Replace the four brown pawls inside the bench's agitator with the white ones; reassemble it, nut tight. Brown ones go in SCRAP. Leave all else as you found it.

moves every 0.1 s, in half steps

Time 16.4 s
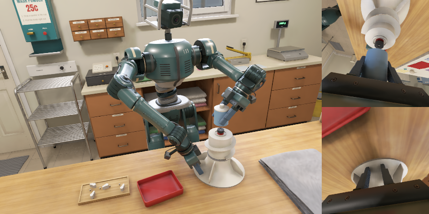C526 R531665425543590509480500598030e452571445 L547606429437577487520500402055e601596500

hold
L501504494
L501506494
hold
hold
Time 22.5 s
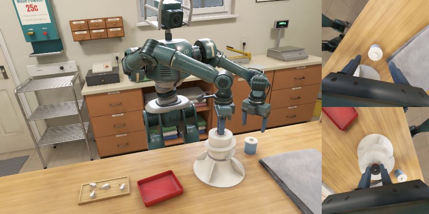C526 R552620430500600500506500600026e487541459 L597636458500600500566500425080e623600526

hold
R501498496500450500500
R499498496500400500500
R499500496502382500500
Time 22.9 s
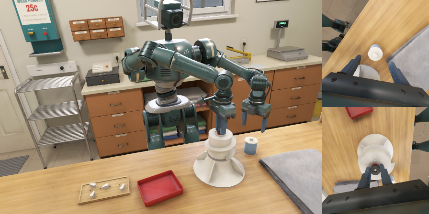C526 R552620430500600500471500596026e486543458 L597636458500600500566500425080e623600526

R499500496502380500500 L500500500
R499500496502378500500
R499500496502380500500
R499500496502380500500
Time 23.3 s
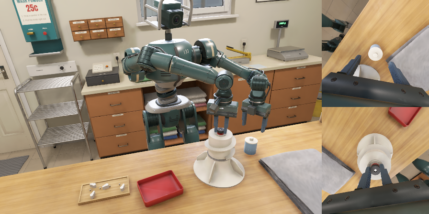C526 R552620430500600500404500527026e483547455 L597636458500600500566500425080e623600526

R499500496502380500500
R500500498500380500500e495510495
R500500498502380500500
R500500498502380500500
